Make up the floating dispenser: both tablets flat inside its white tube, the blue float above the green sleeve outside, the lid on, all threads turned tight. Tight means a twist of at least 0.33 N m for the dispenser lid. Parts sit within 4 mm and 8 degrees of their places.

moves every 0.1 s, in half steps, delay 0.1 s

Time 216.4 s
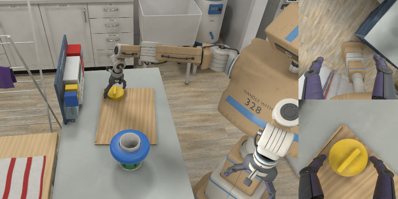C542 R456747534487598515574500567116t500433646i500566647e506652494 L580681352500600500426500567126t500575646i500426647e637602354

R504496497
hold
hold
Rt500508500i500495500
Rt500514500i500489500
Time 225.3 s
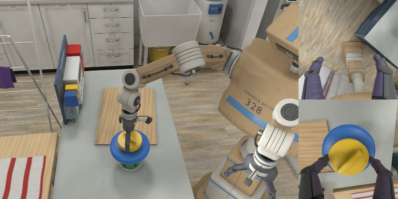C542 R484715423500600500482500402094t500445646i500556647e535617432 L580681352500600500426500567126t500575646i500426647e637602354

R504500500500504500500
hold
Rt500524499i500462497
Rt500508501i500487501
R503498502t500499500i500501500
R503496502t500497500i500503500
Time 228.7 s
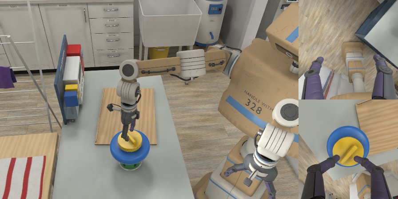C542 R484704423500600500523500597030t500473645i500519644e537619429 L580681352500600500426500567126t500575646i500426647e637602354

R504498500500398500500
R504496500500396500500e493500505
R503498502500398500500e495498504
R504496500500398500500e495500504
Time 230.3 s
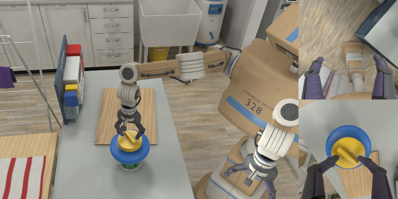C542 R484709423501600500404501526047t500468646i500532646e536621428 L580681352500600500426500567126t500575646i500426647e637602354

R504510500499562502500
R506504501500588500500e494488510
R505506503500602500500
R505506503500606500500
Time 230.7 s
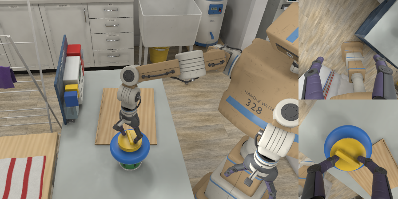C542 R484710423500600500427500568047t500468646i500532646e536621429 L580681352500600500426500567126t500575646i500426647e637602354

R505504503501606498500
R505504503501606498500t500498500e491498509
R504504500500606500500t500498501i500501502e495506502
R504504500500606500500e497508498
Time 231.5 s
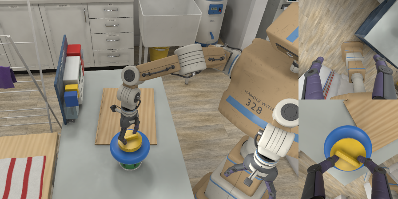C542 R484710423500600501565500576047t500468646i500532647e536618431 L580681352500600500426500567126t500575646i500426647e637602354

R504506500500606500500e497508498
R504506500500606500500
R504506500500604500500e497508498
R504506500500604500500e497510498
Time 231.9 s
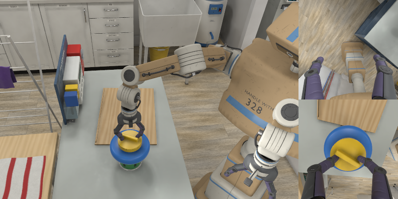C542 R484711423500600500599500510047t500468646i500532647e536618431 L580681352500600500426500567126t500575646i500426647e637602354

R504506500500604500500e497510496
R503506499500608500500i500502501e496508500
R502506501500606500500t500499500e496508500
R502506501500606500500
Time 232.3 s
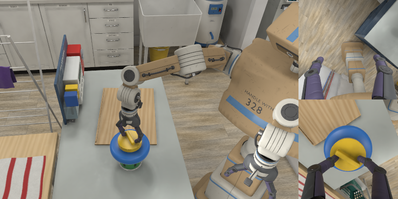C542 R484711423500600500580500440048t500467646i500531647e536618431 L580681352500600500426500567126t500575646i500426647e637602354

R502506501500606500500e498506499
R502506501500606500500
R502506501502606501500t500499500
R503506504502596501500i500503501
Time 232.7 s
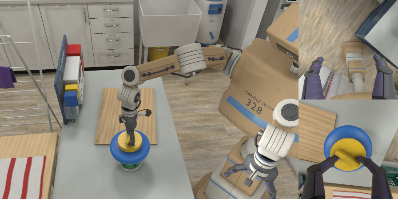C542 R484711423500600500516500401048t500467646i500531646e536617431 L580681351500600500426500567126t500575646i500426647e637602354

R503506504500562500500
R503506504500526500500
hold
Ri500503501
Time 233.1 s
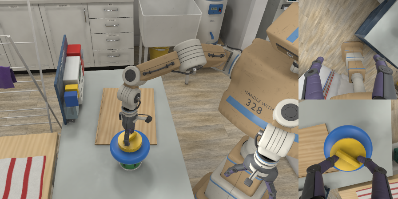C542 R484711423500600499479499402048t500467646i500531646e535615433 L580681351500600500426500567126t500575646i500426647e637602354

R503502504501496498500
R503486504501472498500
R503468502502444501500i500503501
R502460501501416503500t500501500i500501500
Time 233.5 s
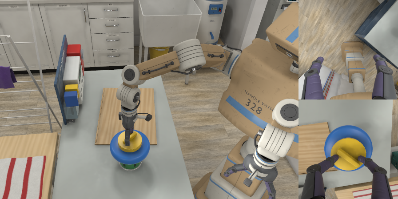C542 R484710423501600500486500401050t500467646i500533647e535615433 L580682351500600500426500567126t500575646i500426647e637602354

R504468500500396500500i500499500
R506482501501392498500i500498499
R503492502500394500500
R503498502500396500500
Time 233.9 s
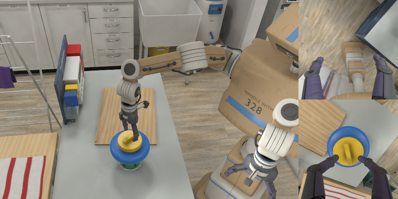C542 R484704423500600500552500415050t500467646i500533647e537615431 L580681352500600500426500567126t500575646i500426647e637602354

R504498500500394500500
R504498500500398500500
R504496500500396500500e494510499
R504498500500394500500e493500505
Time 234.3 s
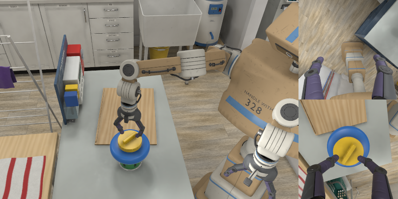C542 R484705423500600500599500484048t500467646i500532646e537619429 L580681352500600500426500567126t500575646i500426647e637602354

R503496502500394500500
R503498502500394500500e495504502
R504498500500396500500
R504496500499396502500e497502501
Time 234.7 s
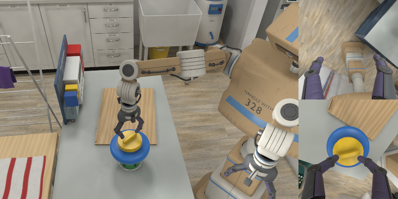C542 R484705423500600500583500556048t500467646i500532646e537620429 L580681352500600500426500567126t500575646i500426647e637602354

R504496500499394502500e499500502
R504496500500396500500e495500504
R503496502500402500500e493500505
R503498502500432500500
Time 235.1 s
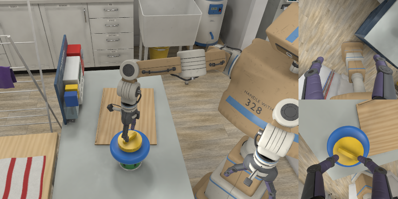C542 R484704423500600500520500598048t500467646i500532646e537619429 L580681352500600500426500567126t500575646i500426647e637602354

R503498502500466500500
R504498500500486500500
hold
hold
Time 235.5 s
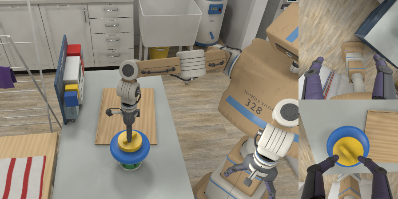C542 R484705423500600500496500600048t500467646i500532646e537620429 L580681352500600500426500567126t500575646i500426647e637602354

R503514502
R504532500500504500500
R504532500500520500500
R504522500499540502500
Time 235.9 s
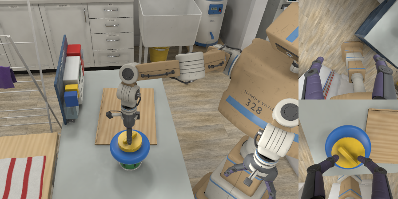C542 R484708423501600500497500600048t500467646i500532646e536622428 L580681352500600500426500567126t500575646i500426647e637602354

R503512502499566502500
R506504501500586500500e493486512
R506504501500600500500i500500501
R504504500500604500500
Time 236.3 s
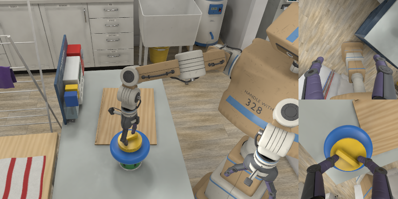C542 R484711423500600500548500588048t500467646i500532646e536621429 L580681352500600500426500567126t500575646i500426647e637602354

R504504500500604500500e493496508
R504504500500604500500
R504504500500604500500e495506502
R504506500500602500500e495512497
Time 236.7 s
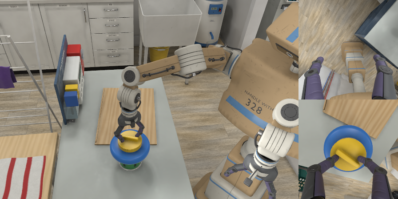C542 R484711423500600500591500541048t500467646i500532646e536618431 L580681352500600500426500567126t500575646i500426647e637602354

R504510500500600500500i500501502
R504518500500602500500e492514498
R503522502500600500500e493524492
R502526501500600500500e492524493
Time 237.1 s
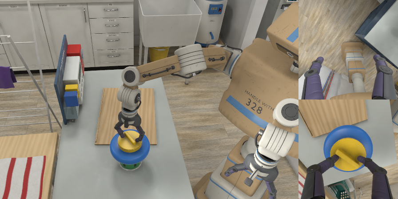C542 R484711423500600500592500461048t500467646i500531646e536618431 L581681352500600500426500567126t500575646i500426647e637602354

R502528501500584500500e493518496
R502526501500568500500i500502503e494518494
R501526503501560498500t500502501e494518494
R501526503501558498500t500502500i500498501e494518494
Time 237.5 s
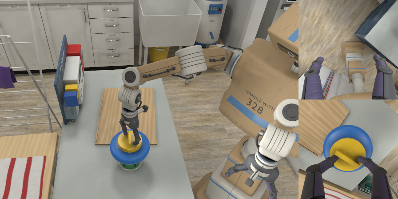C542 R485711423499600500557500418047t500466646i500530645e535619430 L581681351500600500426500567126t500575646i500426647e637602354

R503526504500558500500t500506500i500493500e497518494
R503526504500556500500t500507499i500493499e496516495
R503526506499536497500t500506500i500494500
R504526505499516497500
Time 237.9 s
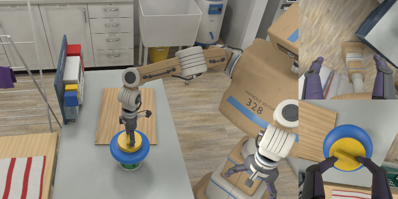C542 R484712422499600501524501403046t500466645i500529645e536619430 L581682351500600500426500567126t500575646i500426647e637602354

Rt500507500i500493500
Rt500509499i500491499
R504522505497502496500t500509499
R503510506497488496500t500504500i500496501
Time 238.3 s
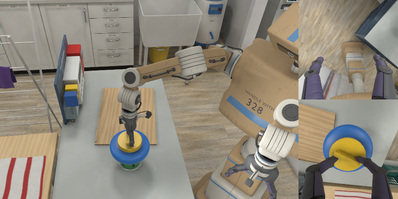C542 R484712422499600501522501402046t500466645i500529644e536619430 L581681351500600500426500567126t500575646i500426647e637602354

R506488506498474499500t500496501i500506502
R510446508498474499500t500490501i500514502
R517402510498482499500t500489500i500515501
R541386525t500493500
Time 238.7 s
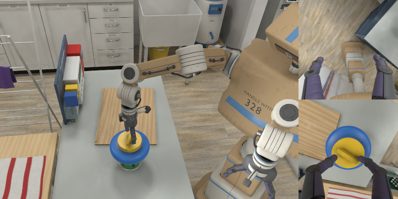C542 R484705423500600500536500407058t500461646i500536646e537617430 L580682351501600500426500567126t500575646i500426647e637602354

R564394538500496500500
R569418541
R558446535
R536472522
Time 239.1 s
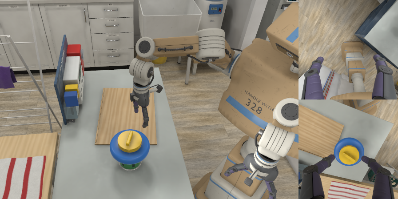C542 R496686430499600499539500408070t500457646i500543646e550604432 L581681352500600500426500567126t500575646i500426647e637602354

R517488510
hold
hold
hold
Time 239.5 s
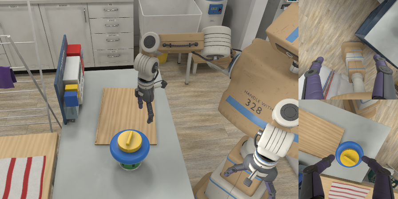C542 R499684432500600500539500408070t500457646i500543646e554601432 L580681351500600500426500567126t500575646i500426647e637602354

hold
hold
hold
hold
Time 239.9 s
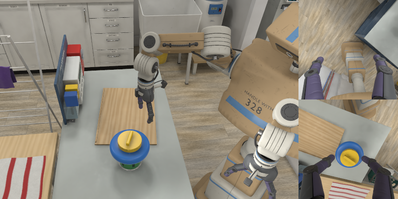C542 R499684432500600500539500408070t500457646i500543646e554601432 L580681352500600500426500567126t500575646i500426647e637602354

hold
hold
hold
hold
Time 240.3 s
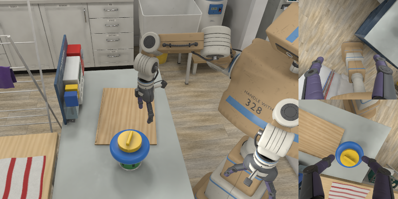C542 R499684432500600500539500408070t500457646i500543646e554601432 L580681352500600500426500567126t500575646i500426647e637602354

done
